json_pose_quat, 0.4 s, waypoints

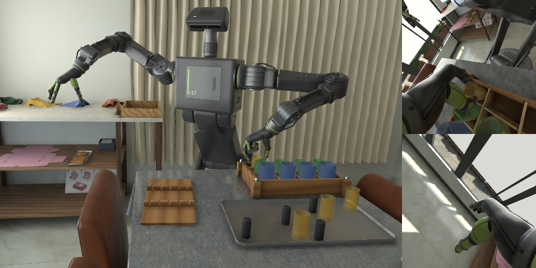R 355 -524 1008, 0 0 -100, 78 -63 0, 96, tips 15 -12 123, 21 106 124, 4 106 125, -13 107 122, -28 104 102. L 241 289 839, -1 0 -100, 16 99 0, 34, tips 16 -21 124, 24 -70 126, 7 -70 125, -10 -43 56, -22 -41 51. Base. Camera 1437 520 1219, -91 -35 -24, -37 93 4
{"right": {"position": [0.355, -0.524, 1.008], "rotation": [0.001, 0.901, 0.433, 0.001], "gripper": 0.096, "thumb": [0.015, -0.012, 0.123], "index": [0.021, 0.106, 0.124], "middle": [0.004, 0.106, 0.125], "ring": [-0.013, 0.107, 0.122], "little": [-0.028, 0.104, 0.102]}, "left": {"position": [0.241, 0.289, 0.839], "rotation": [0.006, -0.081, -0.997, 0.002], "gripper": 0.034, "thumb": [0.016, -0.021, 0.124], "index": [0.024, -0.070, 0.126], "middle": [0.007, -0.070, 0.125], "ring": [-0.010, -0.043, 0.056], "little": [-0.022, -0.041, 0.051]}, "base": [0.000, 0.000, 0.000]}

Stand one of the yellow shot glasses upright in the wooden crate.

{"right": {"position": [0.354, -0.524, 1.008]}, "left": {"position": [0.240, 0.289, 0.828], "rotation": [0.004, -0.080, -0.997, 0.001], "gripper": 0.020, "thumb": [0.018, -0.039, 0.120], "index": [0.023, -0.060, 0.124], "middle": [0.006, -0.062, 0.123], "ring": [-0.010, -0.042, 0.056], "little": [-0.021, -0.041, 0.052]}}
